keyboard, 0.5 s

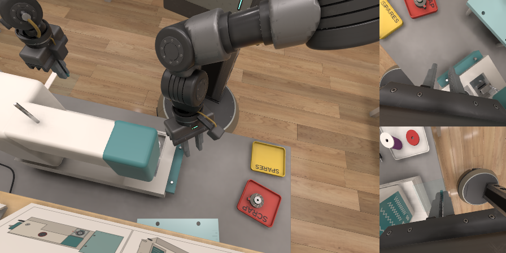R -319 514 398, 0 100 0, 21 0 98, 5. L 53 543 192, 16 94 -30, -87 -1 -49, 28. Camera 657, 7 90 43, 100 -8 0

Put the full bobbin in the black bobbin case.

R> x4 L> d101 f21 s62
